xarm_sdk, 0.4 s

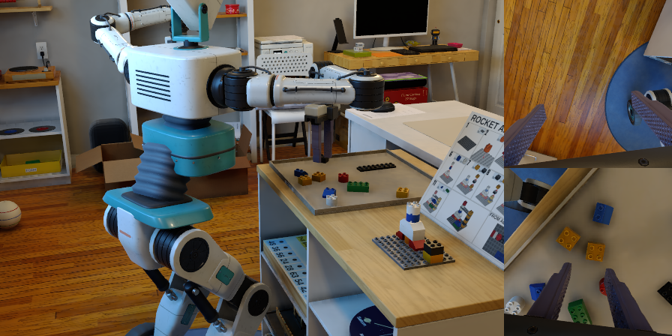R 378 -225 92, 0 -1 -100, 99 16 0, 50. L 383 503 238, 0 0 -100, 0 -100 0, 128. Base. Camera -940 -1389 640, 63 71 -32, 74 -67 -3
right.set_servo_cartesian([378.2, -225.0, 91.6, -179.9, 0.6, 98.9])
right.set_gripper_position(329)
left.set_servo_cartesian([382.8, 503.4, 238.3, -180.0, -0.1, 0.2])
left.set_gripper_position(850)
base.move(0.0, 0.0, 0.0)

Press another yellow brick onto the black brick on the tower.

right.set_servo_cartesian([385.4, -205.4, 71.1, -179.9, 0.1, 98.9])
left.set_servo_cartesian([382.7, 503.3, 238.3, -180.0, 0.0, 0.2])
